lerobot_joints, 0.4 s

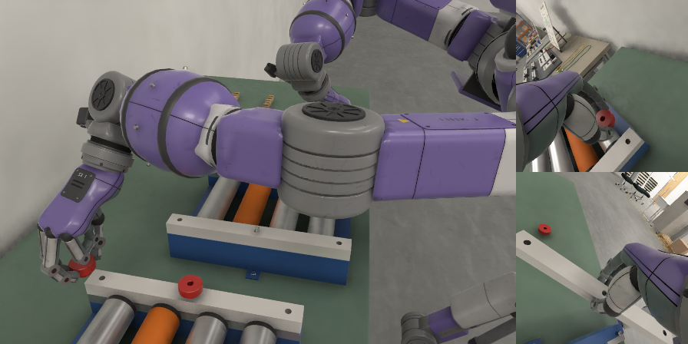R joints 141 35 -118 114 -67 105 20, 388 -194 921, -1 -1 -100, -62 -79 1, 25, tips 15 26 124, 21 66 125, 4 66 125, -12 65 122. L joints 125 28 -99 58 60 -93 100, 680 297 938, 0 0 -100, -32 -95 0, 27, tips 15 -26 124, 23 -67 126, 7 -68 125, -10 -43 56. Torso joints 367. Base. Camera 357 684 1345, 17 -84 -51, -98 -21 1
{"right_j1.pos": 141.5, "right_j2.pos": 35.3, "right_j3.pos": -118.0, "right_j4.pos": 114.0, "right_j5.pos": -67.2, "right_j6.pos": 104.7, "right_j7.pos": 20.4, "right_grip.pos": 26, "right_thumb_x.pos": 15.1, "right_thumb_y.pos": 26.2, "right_thumb_z.pos": 124.1, "right_index_x.pos": 20.7, "right_index_y.pos": 66.2, "right_index_z.pos": 125.4, "right_middle_x.pos": 4.3, "right_middle_y.pos": 66.2, "right_middle_z.pos": 125.3, "right_ring_x.pos": -12.4, "right_ring_y.pos": 65.4, "right_ring_z.pos": 122.0, "left_j1.pos": 125.3, "left_j2.pos": 28.5, "left_j3.pos": -98.7, "left_j4.pos": 57.5, "left_j5.pos": 60.5, "left_j6.pos": -92.9, "left_j7.pos": 100.3, "left_grip.pos": 28, "left_thumb_x.pos": 14.8, "left_thumb_y.pos": -25.8, "left_thumb_z.pos": 124.5, "left_index_x.pos": 23.4, "left_index_y.pos": -66.9, "left_index_z.pos": 125.5, "left_middle_x.pos": 6.6, "left_middle_y.pos": -68.2, "left_middle_z.pos": 124.7, "left_ring_x.pos": -10.0, "left_ring_y.pos": -43.5, "left_ring_z.pos": 55.8, "t1.pos": 367.4, "forward.pos": 0.0, "left.pos": 0.0, "turn_left.pos": 0.0}

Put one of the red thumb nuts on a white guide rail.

{"right_j1.pos": 143.2, "right_j2.pos": 21.9, "right_j3.pos": -119.2, "right_j4.pos": 105.2, "right_j5.pos": -76.8, "right_j6.pos": 103.1, "right_j7.pos": -3.8, "right_grip.pos": 10, "right_thumb_x.pos": 14.2, "right_thumb_y.pos": 44.2, "right_thumb_z.pos": 119.1, "right_index_x.pos": 20.2, "right_index_y.pos": 56.5, "right_index_z.pos": 122.1, "right_middle_x.pos": 4.1, "right_middle_y.pos": 61.4, "right_middle_z.pos": 123.3, "right_ring_x.pos": -12.0, "right_ring_y.pos": 61.7, "right_ring_z.pos": 120.9, "left_j1.pos": 125.4, "left_j2.pos": 28.5, "left_j3.pos": -98.7, "left_j4.pos": 57.6, "left_j5.pos": 60.5, "left_j6.pos": -93.0, "left_j7.pos": 100.2, "left_grip.pos": 12, "left_thumb_x.pos": 16.5, "left_thumb_y.pos": -38.9, "left_thumb_z.pos": 121.4, "left_index_x.pos": 21.9, "left_index_y.pos": -57.1, "left_index_z.pos": 122.8, "left_middle_x.pos": 6.7, "left_middle_y.pos": -64.3, "left_middle_z.pos": 123.5, "left_ring_x.pos": -10.0, "left_ring_y.pos": -43.6, "left_ring_z.pos": 55.8, "t1.pos": 366.4, "forward.pos": 0.0, "left.pos": -0.3, "turn_left.pos": 0.0}
